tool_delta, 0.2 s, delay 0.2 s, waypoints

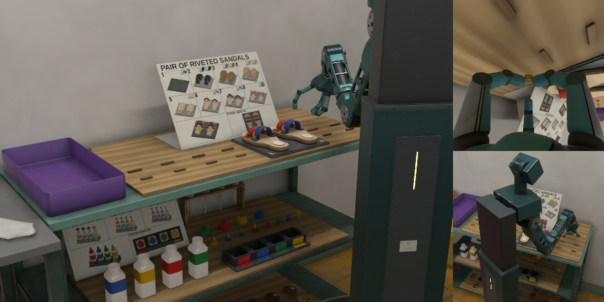R 300 568 2098, -42 91 3, -51 -21 -83, 44, tips 0 -15 137, 14 8 136, -52 30 151. Base. Camera 636, 0 32 95, 100 1 0

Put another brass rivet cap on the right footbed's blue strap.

R510596498475507455485t500502498i496498497m500500500 B500500500
